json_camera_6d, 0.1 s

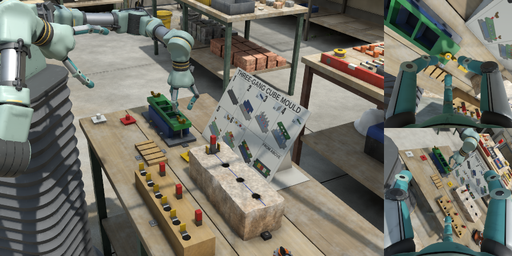R -281 -189 1086, 38 15 91, 89 21 -40, 142, tips 0 -82 147, 71 41 147, -71 41 147. L -41 -79 1538, -1 87 49, 100 -4 8, 45, tips 0 30 147, 26 -15 147, -27 -15 147. Base. Camera 831, 0 -87 -49
{"right": {"position": [-0.281, -0.189, 1.086], "rotation": [0.253, -0.966, 0.058, 0.890, 0.209, -0.404], "gripper": 0.142, "thumb": [0.000, -0.082, 0.147], "index": [0.071, 0.041, 0.147], "middle": [-0.071, 0.041, 0.147]}, "left": {"position": [-0.041, -0.079, 1.538], "rotation": [-0.092, -0.491, 0.866, 0.996, -0.037, 0.085], "gripper": 0.045, "thumb": [0.000, 0.030, 0.147], "index": [0.026, -0.015, 0.147], "middle": [-0.027, -0.015, 0.147]}, "base": [0.000, 0.000, 0.000]}

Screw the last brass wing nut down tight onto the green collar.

{"right": {"position": [-0.281, -0.189, 1.087], "rotation": [0.253, -0.966, 0.058, 0.890, 0.209, -0.404], "gripper": 0.142, "thumb": [0.000, -0.082, 0.147], "index": [0.071, 0.041, 0.147], "middle": [-0.071, 0.041, 0.147]}, "left": {"position": [-0.041, -0.081, 1.537], "rotation": [-0.338, -0.470, 0.815, 0.941, -0.163, 0.297], "gripper": 0.045, "thumb": [0.000, 0.030, 0.147], "index": [0.027, -0.015, 0.147], "middle": [-0.026, -0.015, 0.147]}, "base": [0.000, 0.000, 0.000]}
